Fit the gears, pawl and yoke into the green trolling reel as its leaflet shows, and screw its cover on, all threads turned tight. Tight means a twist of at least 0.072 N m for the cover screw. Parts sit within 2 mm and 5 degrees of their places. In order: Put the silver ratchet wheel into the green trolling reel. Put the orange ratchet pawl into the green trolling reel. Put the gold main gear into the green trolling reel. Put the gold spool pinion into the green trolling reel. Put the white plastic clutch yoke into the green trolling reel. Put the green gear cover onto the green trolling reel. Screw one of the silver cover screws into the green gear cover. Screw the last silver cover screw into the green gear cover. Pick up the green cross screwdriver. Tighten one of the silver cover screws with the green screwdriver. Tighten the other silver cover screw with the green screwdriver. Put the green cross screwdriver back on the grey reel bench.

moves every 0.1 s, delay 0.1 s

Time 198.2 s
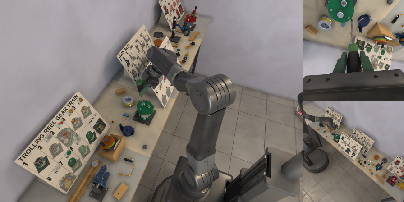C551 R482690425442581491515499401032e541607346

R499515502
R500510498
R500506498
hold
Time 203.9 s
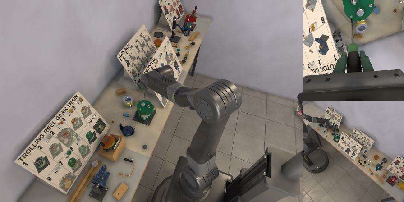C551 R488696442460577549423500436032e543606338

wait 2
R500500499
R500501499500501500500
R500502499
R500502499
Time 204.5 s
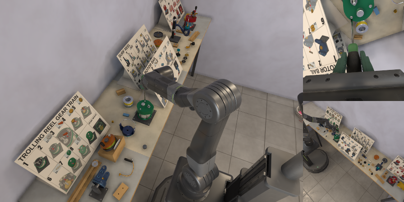C551 R488697442460578549423500436032e543606339

R500502499
R500502499
R500502499
R500501499
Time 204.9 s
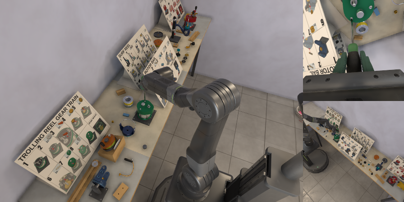C551 R488698442460578549423500436032e542606339

hold
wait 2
R500501500499507500500
R501502500499514500500
R500502499500516500500
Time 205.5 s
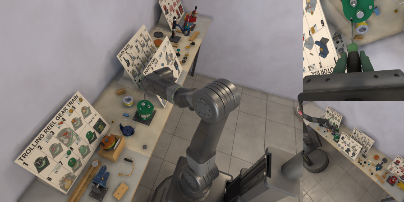C551 R488698442464578551418500442032e542606339

R500502499500516500500
R500502499499517500500
R501501499499517500500
R500501499500516500500
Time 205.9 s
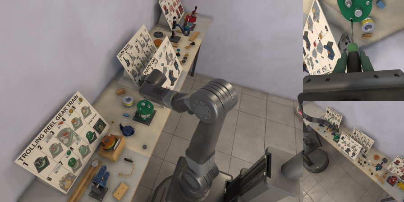C551 R488699442477578558407500462032e540606339

R500501500500516500500
R501501500500517501500
R501501500500517501500
R500501500500517501500
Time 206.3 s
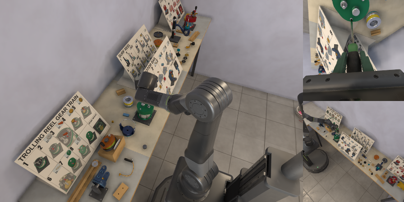C551 R488699442492578562401501486032e538607341

R500501500500517501500
R501501500500517501500
R501501500500516501500
R500501500500510500500
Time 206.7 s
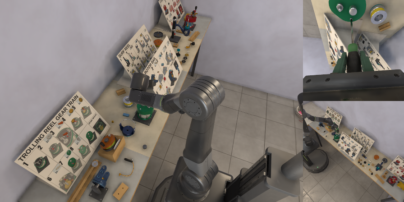C551 R488699442509578562401500514032e532608344

R500501500500504500500
hold
hold
R501500500500495501500
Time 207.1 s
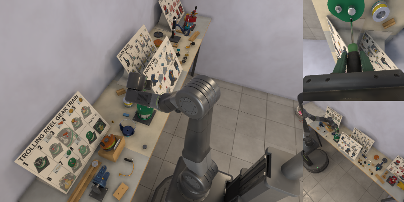C551 R488699442513578561402501520032e531609345

R500499500500490501500
R500496500500493500500
R500492499
R500485499
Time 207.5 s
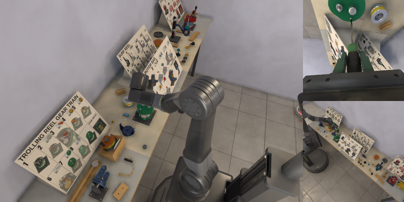C551 R488698442507578562401500511032e533608343

R501479499500498499500
R503480496500493493500
R505485492500488486500
R505494491500484481500
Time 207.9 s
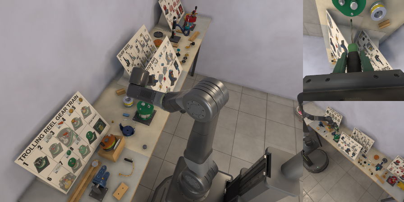C551 R489691442507578562400505505032e536607340

R506501491499482480500
R506506490499482480500
R507509488498483480500
R506511487497482481500
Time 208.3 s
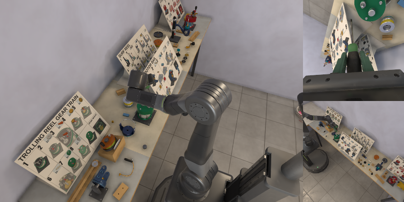C551 R491691438514576564408534479032e537607338

R506514487497482481500
R507517485496482481500
R507519484495482481500
R508520483495482481500
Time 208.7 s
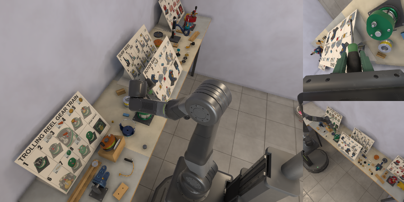C551 R494698431519574564435558451032e537607338

R507520483495481481500
R507519484495481482500
R507519485495482482500
R506519486495482481500
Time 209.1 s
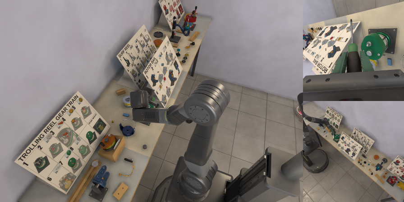C551 R497706424521574564466567434032e536607337

R506519486495482481500
R507519486495482481500
R506520485495482481500
R506521485495482481500
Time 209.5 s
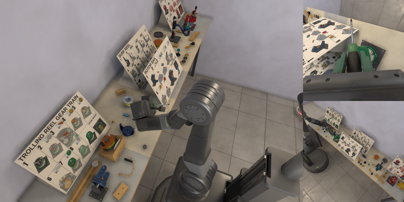C551 R499715418525572565507565425032e533607339

R506521486495482481500
R505521486494482482500
R505521487494482482500
R505520489494482481500
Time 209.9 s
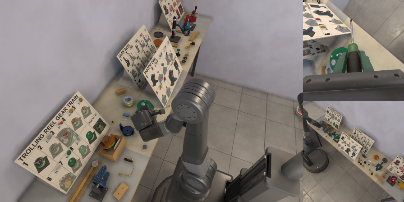C551 R502724412527570566546551427032e527609341

R504519490494482481500
R503518491494482482500
R503519492494482482500
R503523493494482481500
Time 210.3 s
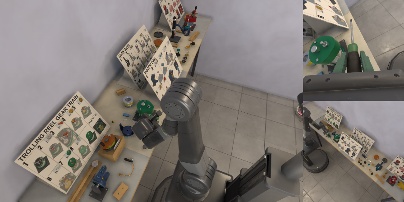C551 R503733407528569567576526441032e519612345

R502528493494483482500
R501532495496489489500
R501532498498496496500
R501525500499499499500
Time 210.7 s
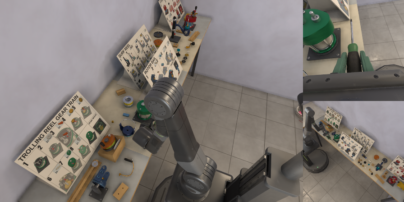C551 R504745405529567568592501460032e505619353

R501516499
R501509499
R500504500
R500501500
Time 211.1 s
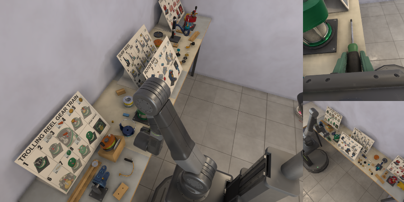C551 R504754405529567568592500461032e498625359

hold
hold
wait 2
R501500500501500500500
hold
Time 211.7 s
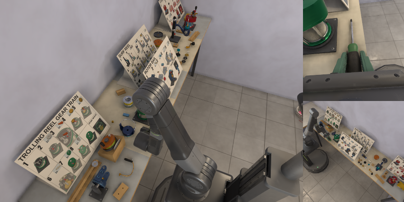C551 R504754405529567568592500461032e497626360

hold
hold
R501499500500500500516
hold
hold
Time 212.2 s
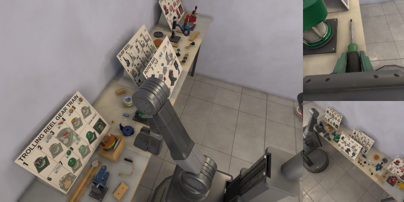C551 R504754405529567568592500461032e497626360

hold
hold
hold
R500495499
R500487499
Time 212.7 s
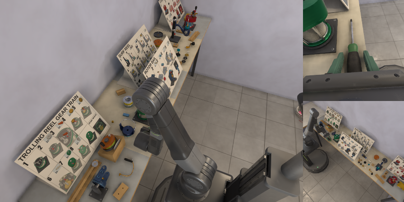C551 R504754405529567568592500461048e498625359

R501478499
R501472500
R504465495
R510456487
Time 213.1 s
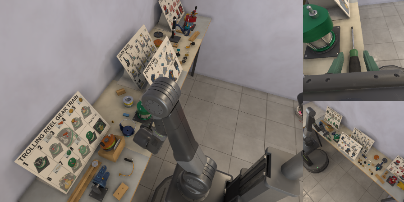C551 R505742404529567568592500461048e510616349

R518453479
R522456474
R523459473
R522462474
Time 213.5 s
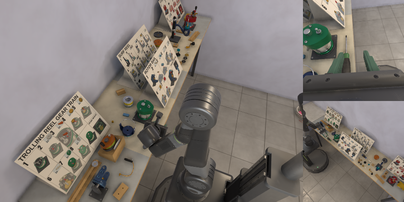C551 R513722393528567568592501461048e539606331

R519467478
R515473483
R509482490
R503493496
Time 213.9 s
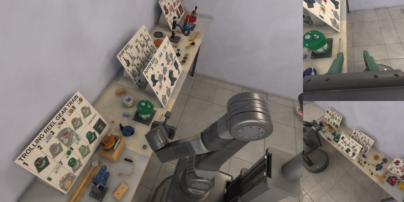C551 R520711386528567568592501461048e560606325

R500499500
hold
hold
hold
hold
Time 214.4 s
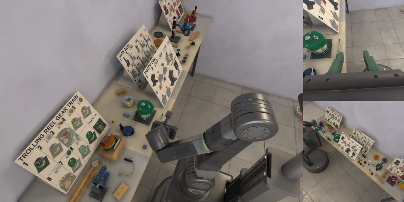C551 R520710385529567568592500461048e563606325

R499499500
hold
R499500501
hold
hold
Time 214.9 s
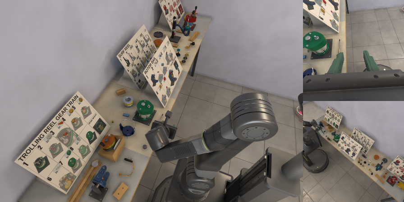C551 R520710386529567568592500460048e563606325

hold
hold
hold
hold
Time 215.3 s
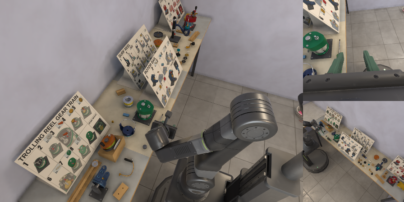C551 R520710386529567568592500461048e563606325

hold
hold
hold
hold
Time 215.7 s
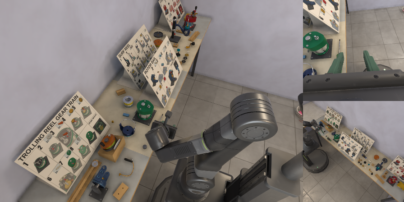C551 R520710386529567568592500461048e563606325

done
